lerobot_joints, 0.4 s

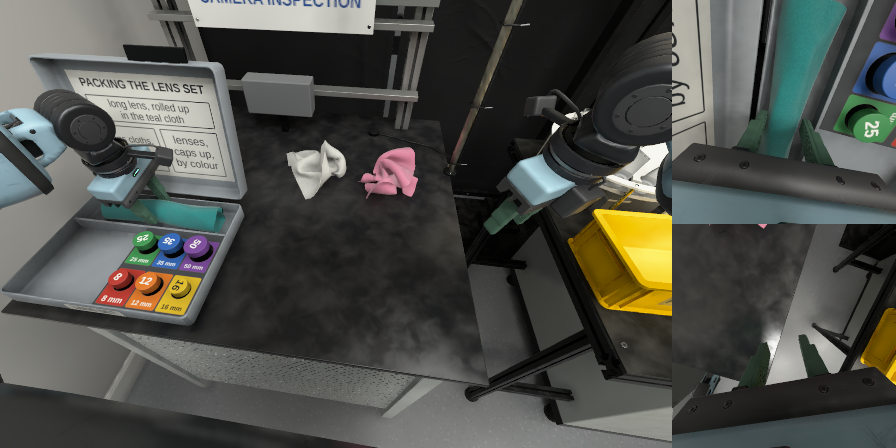R joints 110 46 -66 111 83 -99 32, 511 -204 145, 15 8 -99, 51 -86 0, 41. L joints 106 66 -78 93 81 -83 -63, 545 431 41, 12 0 -99, -99 0 -12, 46. Torso joints 361. Base. Head 8 50. Camera 206 11 458, 64 9 -77, 14 -99 0
{"right_j1.pos": 109.8, "right_j2.pos": 45.6, "right_j3.pos": -66.3, "right_j4.pos": 111.0, "right_j5.pos": 83.1, "right_j6.pos": -99.4, "right_j7.pos": 31.9, "right_grip.pos": 37, "left_j1.pos": 106.0, "left_j2.pos": 65.6, "left_j3.pos": -78.4, "left_j4.pos": 93.1, "left_j5.pos": 80.7, "left_j6.pos": -82.7, "left_j7.pos": -62.6, "left_grip.pos": 42, "t1.pos": 361.4, "forward.pos": 0.0, "left.pos": 0.0, "turn_left.pos": 0.0, "pan.pos": 8.0, "tilt.pos": 49.9}

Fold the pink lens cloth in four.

{"right_j1.pos": 109.7, "right_j2.pos": 45.7, "right_j3.pos": -66.3, "right_j4.pos": 111.0, "right_j5.pos": 83.1, "right_j6.pos": -99.4, "right_j7.pos": 31.9, "right_grip.pos": 37, "left_j1.pos": 105.9, "left_j2.pos": 66.0, "left_j3.pos": -78.4, "left_j4.pos": 93.8, "left_j5.pos": 80.7, "left_j6.pos": -82.7, "left_j7.pos": -62.3, "left_grip.pos": 45, "t1.pos": 361.4, "forward.pos": 0.0, "left.pos": 0.2, "turn_left.pos": 0.0, "pan.pos": 8.0, "tilt.pos": 49.9}
